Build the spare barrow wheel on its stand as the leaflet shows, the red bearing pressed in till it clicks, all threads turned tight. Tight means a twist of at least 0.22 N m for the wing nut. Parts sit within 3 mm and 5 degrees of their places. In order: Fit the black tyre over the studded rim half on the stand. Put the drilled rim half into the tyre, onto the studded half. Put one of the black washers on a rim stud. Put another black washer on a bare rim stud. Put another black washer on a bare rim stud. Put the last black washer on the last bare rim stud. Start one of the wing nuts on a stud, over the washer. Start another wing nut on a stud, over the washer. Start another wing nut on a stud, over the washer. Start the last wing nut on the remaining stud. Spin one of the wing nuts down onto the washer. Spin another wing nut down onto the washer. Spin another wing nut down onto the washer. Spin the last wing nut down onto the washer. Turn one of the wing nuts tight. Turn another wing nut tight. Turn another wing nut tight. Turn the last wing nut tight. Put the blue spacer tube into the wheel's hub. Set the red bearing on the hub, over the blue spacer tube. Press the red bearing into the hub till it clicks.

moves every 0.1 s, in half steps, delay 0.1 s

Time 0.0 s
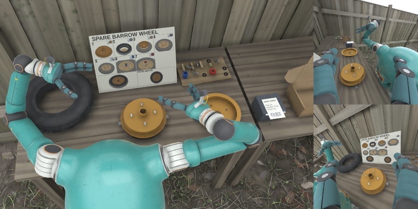C556 R520717408440523577580528554126t500425646i512574647m488574647e597761387 L429719423596514476476497403126t500575645i512426647m488426647e344776416

hold
B496500501
B486502505
B472503509
B458505513
B448506516
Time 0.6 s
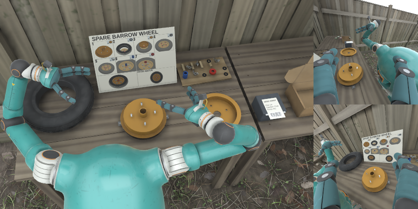C556 R518718400438523575578528556126t500425646i512574647m488574647e595761379 L426719412597514478478496402126t500575645i512426647m488426647e342777402

B442506518
B439506519
B440506519
B445505517
B454505515
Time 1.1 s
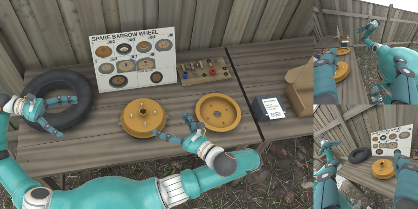C556 R513717370433523571574527561126t500425646i512574647m488574647e592761356 L420718376598514485485497401126t500575645i512426647m488426647e337776362

B465504512
B477503508
hold
hold
hold
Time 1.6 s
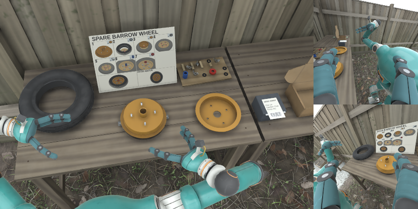C556 R511717361432523569573527563126t500425646i512574647m488574647e590761349 L419719365598514488488497401126t500575645i512426647m488426647e336776348

hold
hold
hold
hold
hold
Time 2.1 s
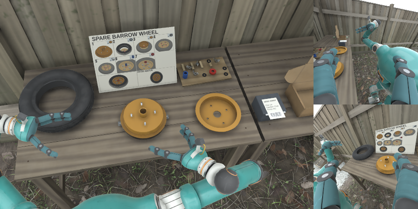C556 R511717362432523569573528563126t500425646i512574647m488574647e590761349 L419719365598514487488497401126t500575645i512426647m488426647e336776348

hold
R499510527501488501500t500504500i500496500m500496500 L489508511499492504500t500496500i500504500m500504500
R494522559503476503500t500505500i500495500m500495500 L475518525496480510500t500495500i500505500m500505500
R487536592504464507500 L459528541492468514500t500495500i500505500m500505500
R480544610506458506500t500504500i500496500m500496500 L449534551489460517500t500496500i500504500m500504500
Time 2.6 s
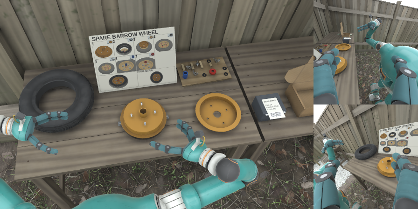C556 R509722372421521557561528574122t500430646i512569647m488569647e587776353 L414722371598520500502493400122t500570646i512431647m488431647e331775342

R472548616504460504500t500504500i500497500m500497500 L445538555486454517500t500496500i500504500m500504500
R462548615506466503500t500509503i500493502m500493502 L442540555482450516500t500491503i500507502m500507502
R452546610504474499500t500501500i500499500m500499500 L441542557480448514500t500499500i500501500m500501500
R443546608503482497500t500508502i500493501m500493501 L443542557480448511500t500492502i500507501m500507501
R436546603500488494500t500519502i500485502m500485502 L445542555480448508500t500482502i500515502m500515502
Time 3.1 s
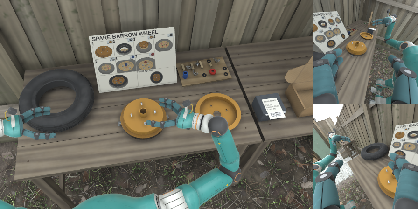C556 R497734402407518531535526590110t500436647i512564648m488564648e577791362 L398734387585536539547480414110t500564647i512437648m488437648e322770324

R431544598500494492500t500502500i500499500m500499500 L443540554482448507500t500499500i500501500m500501500
R425542592499502490500t500492497i500506498m500506498e466484551 L443540554482446507500t500507498i500494499m500494499
R418540588497506489500e460480554 L443542554480446506500t500513497
R412538582496512487500t500492498e456474555 L445542552482446504500i500494498m500494498
R410538579494516486500 L445540552484446504500
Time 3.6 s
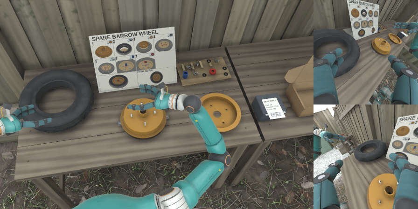C556 R476746426409527530537525590113t500434646i512564647m488564647e567786376 L382745403556549567583471452113t500566646i512436647m488436647e318759311

R407536574493522484500i500501500m500501500 L443542554486446506500
R404534571493526484500 L443540554486446506500
R400534567492528483500 L443542554487444507500
R397532564489532483500e401470562 L442544555489444508500
R394530561487536482500e385468558 L442546555490444510500
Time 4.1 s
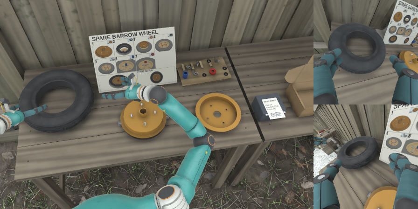C556 R449757445423543546559524577115t500433646i512566647m488566647e547778392 L366757418514561578596473503114t500567646i512435646m488435646e319751315

R391530558487538482500e374464550 L442548555493446510500
R391526555487542482500e361456540 L448548552497452511500
R394530552487542482500 L456552547497460511500
R407536548490536484500 L469548537497474508500
R428546544492528489500 L482544524499488504500
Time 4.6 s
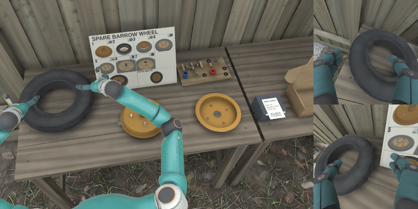C556 R420767459450561562584519550115t500433646i512566647m488566647e511768401 L352770431478564574589482541114t500567646i512435646m488435646e324759331

R459542533496518496500 L492530514
R486532520 L497520508
R499520513500504500500 L499512504
R501510507 L500508503
R499502501
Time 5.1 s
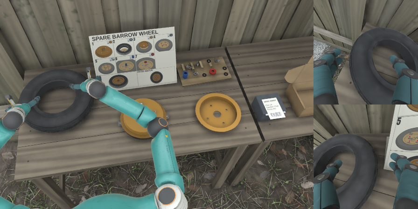C556 R415775464457564564589517543115t500433646i512565647m488566647e503768400 L351775433477564574589483543114t500567646i512435646m488435646e324762332

hold
hold
hold
hold
R490518507t500505500i500496500m500496500 L493516507t500495500i500505500m500505500
R482536513i500495500m500495500 L486536517t500494501i500505501m500505501
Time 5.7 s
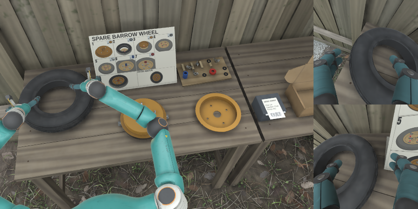C556 R414776465457563564589517543113t500434646i512565647m488565647e502769400 L350776434477563574589483543113t500566646i512436646m488436646e324762332

R476552516i500495500m500495500 L484552524t500479502i500516502m500516502
R477558517t500509501i500493501m500493501 L484556524t500498500i500503500m500503500
R484560516t500500499i500499500m500499500 L489556517t500486501i500513501m500513501
R490554513t500506501i500493501m500493501 L493552513t500508498i500494499m500494499
R494548511t500516501i500485501m500485501 L494546511
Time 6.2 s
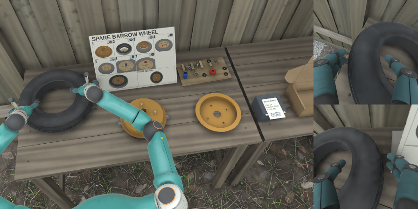C556 R409791469457563564589517543100t500441646i512558647m488558647e498774398 L347791439477564574589482543087t500552647i512448648m488447648e325769332

R497542508t500498500i500502500m500502500 L497540508i500492499
R499522504i500506499m500506499 L497524503
R499508501t500489498i500510498m500510498
Rt500495499i500505499m500504499
Ri500502500
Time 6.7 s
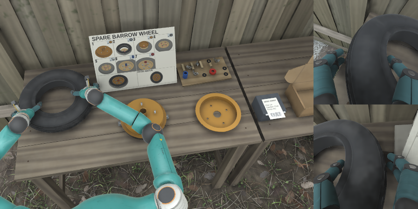C556 R408797470457563564589517543104t500439646i512560647m488560646e497777397 L346796440477564574589482543103t500561645i512440647m488440647e325771332

Rt500509500i500495500m500495500 Lt500493500i500503500m500503500
Ri500495500m500494500 Lt500492500i500504500m500504500
Rt500506500 Lt500494500i500504500m500504500
Rt500501500i500495500m500494500 Li500504500m500504500
Rt500499500i500495500m500494500 Li500504500m500504500
Ri500495500m500494500 Li500504500m500504500
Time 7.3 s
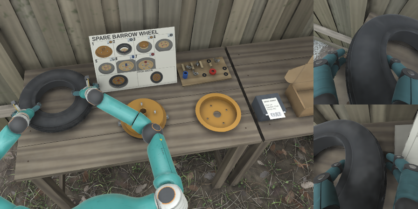C556 R408797470457563564589517543090t500446646i512554647m488553646e497777397 L346796440477564574589482543092t500554645i512445647m488445647e325771332

Rt500502500i500495500m500494500 Lt500499500i500505500m500504500
Rt500503500i500495500m500499500 Lt500498500i500505500m500504500
Rt500504500i500499500 Lt500497500i500505500m500505500
Rt500507500i500494500m500493500 Lt500501500i500505500m500500499
Rt500526498i500479499m500478499 Lt500502500i500505500m500499500
Rt500542492i500465495m500464495 Lt500492500i500506500m500507500
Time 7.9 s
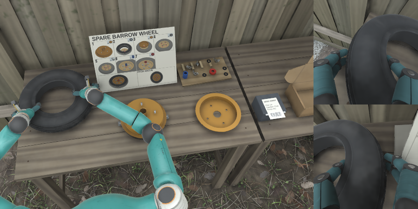C556 R408797470457563564589517543084t500448645i512550646m488550646e497777397 L346796440477564574589482543087t500554645i512451647m488448646e325771332

Rt500546489i500461494m500460493 Lt500471498i500519499m500522500
Rt500546488i500459492m500459492 Lt500454491i500532495m500535496
R501496499 L500494500t500452488i500537493m500538494
R503472500 L499472499i500539492m500540493
R503444500t500544489m500458492 L499442499m500541493
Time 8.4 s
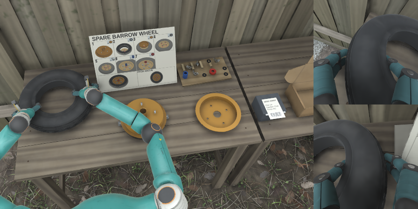C556 R408797470458564564589517542080t500452645i512550646m488549646e496776397 L347796441477564573588483543080t500548645i512452647m488449647e325771333

R503412500e499462507 L497410500i500540492
R508400497e499458507 L501400499
R523398492501500501500 L516398499503504500500
R544404484503504503500 L534404497504508499500
R576426472501508504500 L562426494504514499500
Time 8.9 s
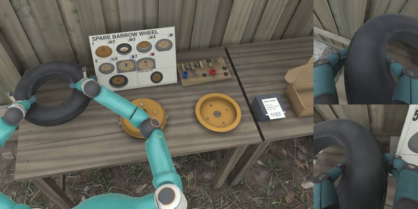C556 R411776469460564565590516540080t500452645i512550646m488549646e498766400 L349776441477564573589484543080t500547644i512451647m488449647e327763338

R603448459500512503500 L586448493503518500500
R619470452500514503500 L600470493501520499500
R622482452500516503500 L605482494503520497500
R622490449500516503500e600526490 L606490493501520499500
R622490449501516501500 L607492494501522499500
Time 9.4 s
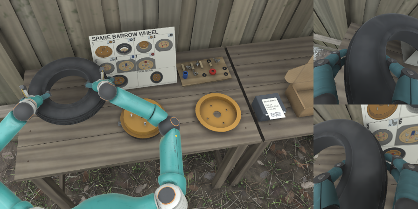C556 R439769458469564571595517526080t500452645i512550646m488549646e522769400 L373768440488564576594484529080t500547644i512451647m488449647e334762348

R622490449501516501500 L610492494503522497500
R620490448500516503500 L610492494503522497500
R617490448500516503500e603496467 L610492494501522499500
R617490448500516503500e606478459 L610492494501522499500
R616488449500516503500e605476452 L612492496501522499500
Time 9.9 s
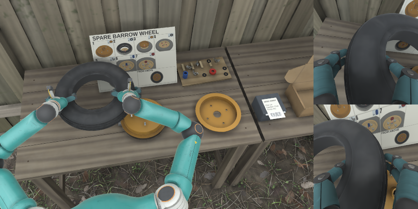C556 R471769445482563575598517509080t500452645i512550646m488549646e548769393 L403768439502564577598484511080t500547644i512451647m488449647e345763360

R615490448500516503500 L613492494501522499500
R615492448500516503500 L613494494501522499500
R612490448501516501500 L615494496501522499500
R612492448501516501500 L615494496501522499500
R606496450500516503500 L609498496501520499500
